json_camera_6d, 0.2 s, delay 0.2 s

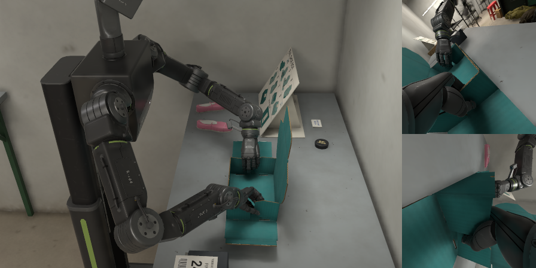R 177 244 1405, 71 63 32, 10 -54 84, 0, tips 12 32 104, 18 42 106, 4 42 103, -10 41 100, -24 40 92. L 163 126 1597, 5 85 53, 10 -53 84, 0, tips 12 -34 103, 18 -43 106, 4 -44 105, -10 -36 101, -24 -40 92. Base. Camera 990, -5 -85 -53
{"right": {"position": [0.177, 0.244, 1.405], "rotation": [-0.698, 0.563, 0.443, 0.097, -0.539, 0.837], "gripper": 0.000, "thumb": [0.012, 0.032, 0.104], "index": [0.018, 0.042, 0.106], "middle": [0.004, 0.042, 0.103], "ring": [-0.010, 0.041, 0.100], "little": [-0.024, 0.040, 0.092]}, "left": {"position": [0.163, 0.126, 1.597], "rotation": [-0.994, -0.016, 0.111, 0.103, -0.530, 0.841], "gripper": 0.000, "thumb": [0.012, -0.034, 0.103], "index": [0.018, -0.043, 0.106], "middle": [0.004, -0.044, 0.105], "ring": [-0.010, -0.036, 0.101], "little": [-0.024, -0.040, 0.092]}, "base": [0.000, 0.000, 0.000]}

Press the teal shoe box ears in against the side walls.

{"right": {"position": [0.177, 0.245, 1.409], "rotation": [-0.701, 0.558, 0.443, 0.103, -0.536, 0.838], "gripper": 0.000, "thumb": [0.022, 0.063, 0.087], "index": [0.015, 0.024, 0.097], "middle": [0.004, 0.039, 0.102], "ring": [-0.011, 0.041, 0.100], "little": [-0.023, 0.038, 0.091]}, "left": {"position": [0.164, 0.124, 1.600], "rotation": [-0.994, -0.020, 0.112, 0.105, -0.531, 0.841], "gripper": 0.000, "thumb": [0.011, -0.031, 0.104], "index": [0.018, -0.046, 0.106], "middle": [0.004, -0.047, 0.105], "ring": [-0.010, -0.039, 0.101], "little": [-0.024, -0.042, 0.092]}, "base": [0.000, 0.000, 0.000]}
